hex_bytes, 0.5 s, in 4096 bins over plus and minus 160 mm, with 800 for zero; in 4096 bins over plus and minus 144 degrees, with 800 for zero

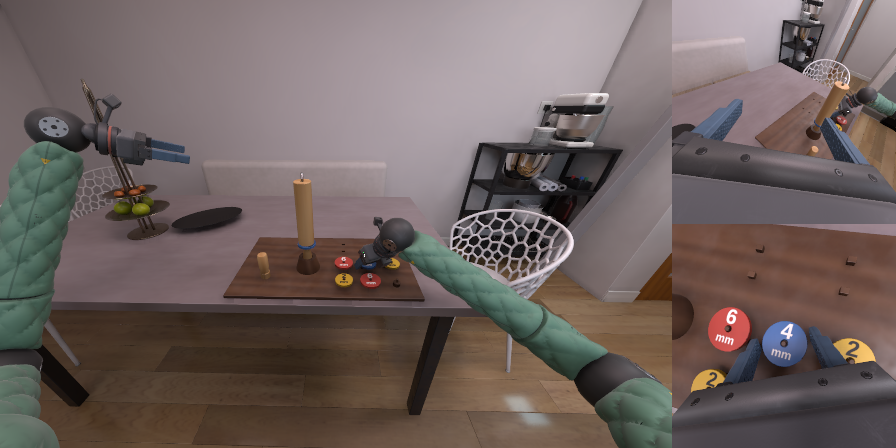R 107 461 608, -24 82 52, 91 0 42, 68. L -413 109 618, 76 31 57, 58 7 -81, 110. Camera 493, 0 46 89, 100 0 0

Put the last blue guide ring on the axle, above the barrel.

8437FC7A780080080099F800800801800800800000
